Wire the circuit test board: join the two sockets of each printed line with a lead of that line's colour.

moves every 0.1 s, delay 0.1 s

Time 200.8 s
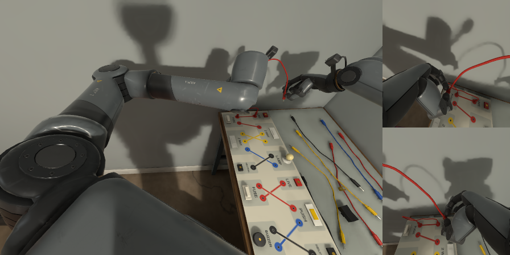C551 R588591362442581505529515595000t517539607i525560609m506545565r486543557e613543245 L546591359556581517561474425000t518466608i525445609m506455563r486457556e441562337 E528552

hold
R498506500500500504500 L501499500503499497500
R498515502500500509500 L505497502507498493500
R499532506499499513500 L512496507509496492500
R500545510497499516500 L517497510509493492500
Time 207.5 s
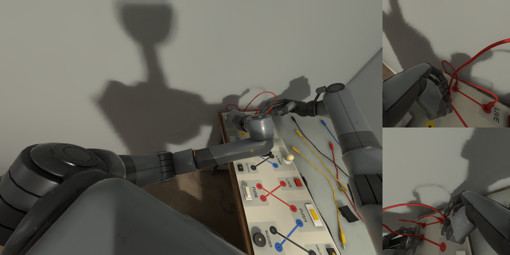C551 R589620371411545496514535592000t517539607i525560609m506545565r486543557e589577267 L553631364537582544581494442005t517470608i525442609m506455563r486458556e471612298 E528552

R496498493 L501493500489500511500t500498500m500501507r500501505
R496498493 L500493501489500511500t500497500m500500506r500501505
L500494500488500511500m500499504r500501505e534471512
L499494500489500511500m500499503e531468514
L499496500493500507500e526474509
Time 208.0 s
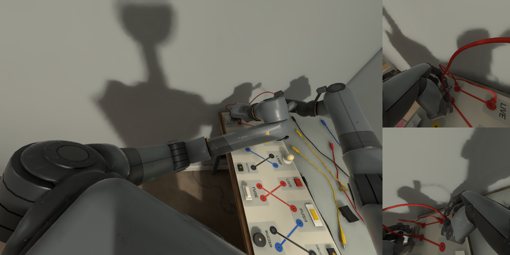C551 R590620371411545496514535592000t517539607i525560609m506545565r486543557e589577267 L554627364518595524582498443005t517469608i525439609m506457573r487460565e481603304 E528552

L498499500497500502500
hold
R493497493 L497500499
Lt500499500i500502500
L498502499t500496500i500505500
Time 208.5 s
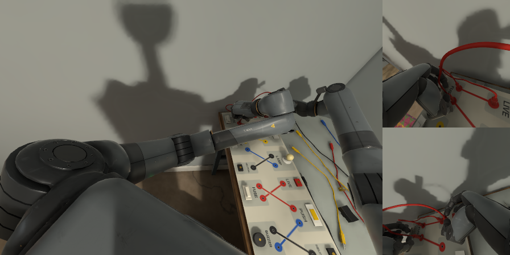C551 R590620371411545496514535592000t517539607i525560609m506545564r486543557e588577267 L554626364512598518582500443005t517469608i525439609m506456575r487460566e484599306 E528552

L499502500t500496500i500505500e514488503
L499502499t500496500i500505500e513487505
Lt500497500i500505500e512486505
Lt500497500i500505500
L498501500t500497500i500505499
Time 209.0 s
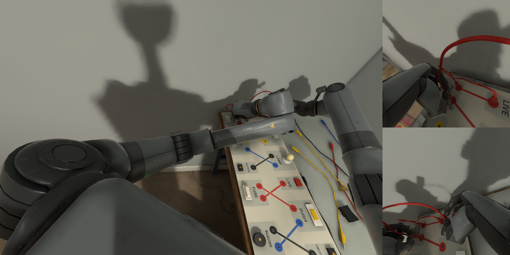C551 R589620371411545496514535592000t517539607i525560609m506545564r486543557e588577267 L554627364512598518582500443000t517464608i525446609m506456575r487460566e483599308 E528552

L498503499t500496500i500505499
L498504499t500498498i500503498
L498507499t502488493i499512491m500500498r500500498
L498511499500500500500t503479487i498519484m500500497r500500497
L498512500t504475485i498522482m500500497r500500497
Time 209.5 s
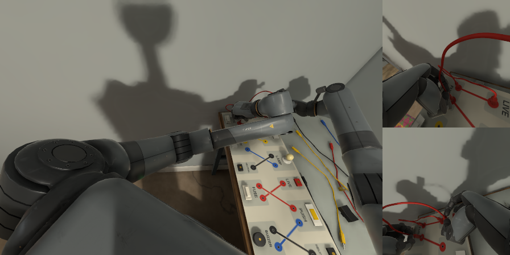C551 R589620371411545496514535592000t517539607i525560609m506545565r486543557e588577268 L554628364513598518582500443000t518464607i524449608m506456574r487460566e483599308 E528552

L497514500i498522484m500500497r500500497
L497516500t504477487m500500497r500500497
L497518500m500500497r500500497
L497518501m500500497r500500497
Lm500500497
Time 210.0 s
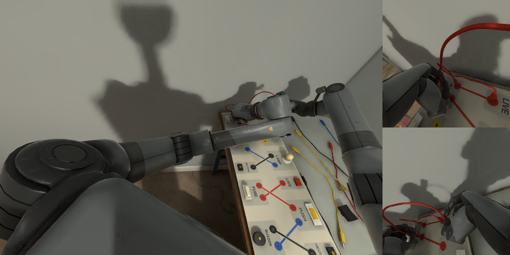C551 R590620371411545497514535593000t517539607i525560609m506545565r486543557e589577268 L555630365513597519582500443000t517463606i524451607m506456569r487460561e483599308 E528552

Lm500500497r500499498
Lm500500497r500499498
Lm500500497
Lm500499498r500499499
hold
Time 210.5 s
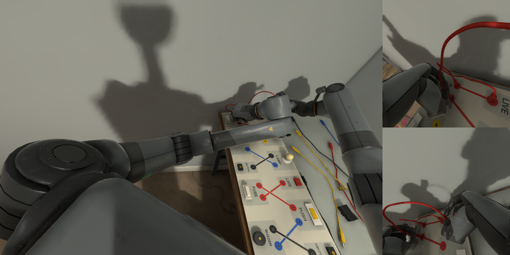C551 R590620371411545497514535593000t517539607i525560609m506545565r486543557e589577268 L555630365513597520582500443000t517463606i524451607m506456564r487459557e483599308 E528552

Lr500499499
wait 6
L496513501
L496507501t504480489i499516488m500500501r500500501
L496500501499500500500t502492496i500503496m500501505r500501505
L492496498501502497500t500505501i501489501m500500507r500500507
R495497493 L488493494504505494500t500510502i501485502m500502509r500502508
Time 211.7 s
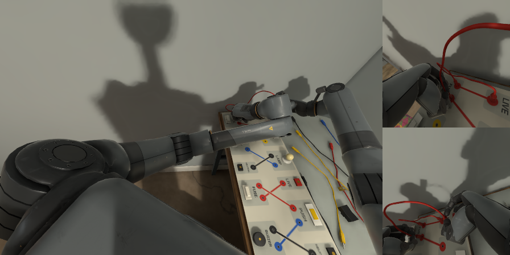C551 R589620371411545496514535592000t517539607i525560609m506545564r486543557e588577268 L554629364513597519582500443000t517463606i524451607m506455565r487458558e482599307 E528552

R494492492502500498500 L483491489507508491500t500511501i501484502m500501507r500502506
R493488491503499497500 L480492486508510489500i501493501
R493489488503498496500 L479496484509511489500t500502500r500500501e469514497
R491490487504496496500 L478499483509511489500t500499500i500501500
R488492484505495496500 L477501481509510489500
